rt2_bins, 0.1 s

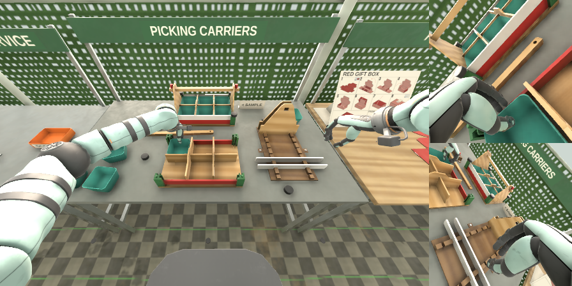R 439 -364 243, 0 0 -100, 94 34 0, 15, tips 12 25 104, 18 53 105, 3 53 105. L 619 162 56, -17 0 -98, -98 -5 17, 19, tips 13 -23 105, 18 -55 106, 3 -54 105. Base. Head 0 42. Camera 135 -1 578, 66 0 -75, 0 -100 0

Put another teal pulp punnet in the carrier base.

0 128 128 128 128 128 128 207 128 128 128 128 128 128 128 128 128 128 128 131 128 128 128 195 128 128 128 128 128 128 128 128 128 128 128 128 128 128
